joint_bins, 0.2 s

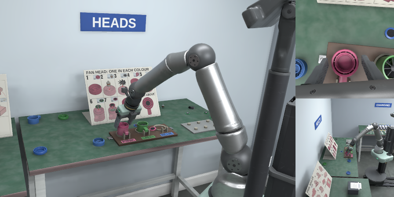R joints -9 23 -13 107 -2 25 15, 620 -40 70, 44 -12 -89, -26 -97 0, 68. Torso joints 380. Base. Camera -229 933 644, 56 -76 -32, -79 -61 6

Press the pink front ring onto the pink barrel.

128 128 128 128 128 128 128 157 128 128 128 128
